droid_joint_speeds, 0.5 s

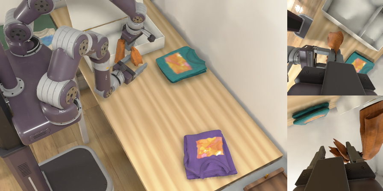R joints -33 44 76 63 15 -93 -168, 486 16 159, 95 31 0, -30 93 20, 69. L joints -22 45 7 88 -15 52 141, 471 68 214, -8 25 -97, 95 32 0, 7. Torso joints 784. Base. Camera -82 -970 1313, 33 54 -78, 85 -52 0

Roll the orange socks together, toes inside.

[-0.03, -0.02, 0.00, 0.02, 0.03, 0.00, -0.01, 0.43, 0.00, 0.00, 0.00, 0.00, 0.00, 0.00, 0.00, 0.94, 0.000, 0.000, 0.000, 0.000]
